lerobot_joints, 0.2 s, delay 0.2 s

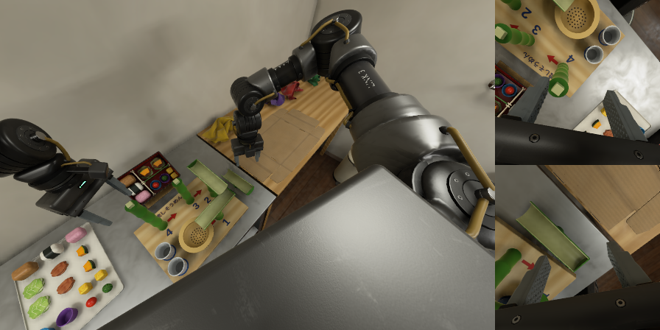R joints 100 31 -120 113 -63 -2 2, 466 -229 163, -1 0 -100, -22 -98 0, 73. L joints 113 33 -105 125 -69 23 -126, 407 180 312, -15 -13 -98, -76 64 3, 70. Torso joints 876. Base. Camera 114 -34 711, 50 -28 -82, -49 -87 0
{"right_j1.pos": 99.7, "right_j2.pos": 30.9, "right_j3.pos": -120.2, "right_j4.pos": 113.5, "right_j5.pos": -63.4, "right_j6.pos": -1.6, "right_j7.pos": 2.3, "right_grip.pos": 66, "left_j1.pos": 112.8, "left_j2.pos": 33.4, "left_j3.pos": -104.9, "left_j4.pos": 125.2, "left_j5.pos": -69.4, "left_j6.pos": 22.6, "left_j7.pos": -126.5, "left_grip.pos": 63, "t1.pos": 876.2, "forward.pos": 0.0, "left.pos": 0.0, "turn_left.pos": 0.0}

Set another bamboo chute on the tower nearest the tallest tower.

{"right_j1.pos": 96.5, "right_j2.pos": 22.7, "right_j3.pos": -121.5, "right_j4.pos": 103.9, "right_j5.pos": -60.5, "right_j6.pos": -0.8, "right_j7.pos": -16.5, "right_grip.pos": 66, "left_j1.pos": 118.8, "left_j2.pos": 46.4, "left_j3.pos": -115.0, "left_j4.pos": 133.5, "left_j5.pos": -71.2, "left_j6.pos": 15.6, "left_j7.pos": -123.3, "left_grip.pos": 63, "t1.pos": 875.6, "forward.pos": -0.1, "left.pos": 0.0, "turn_left.pos": 0.0}
